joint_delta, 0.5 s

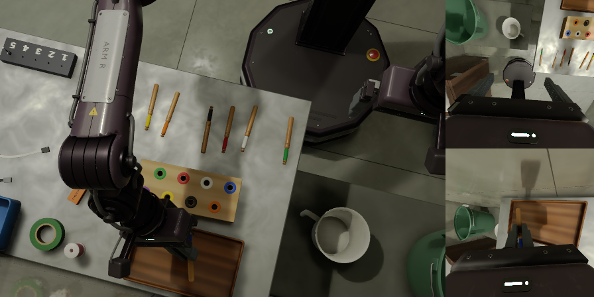R joints 83 37 -76 50 -67 16 -84, 704 -226 102, 32 51 -80, 21 -86 -47, 9. L joints 138 14 -109 94 -81 46 166, 443 26 288, 0 0 -100, 0 -100 0, 110. Torso joints 732. Camera 660 -170 913, -18 -5 -98, -24 97 0

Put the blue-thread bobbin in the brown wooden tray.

R513480395497592486238492
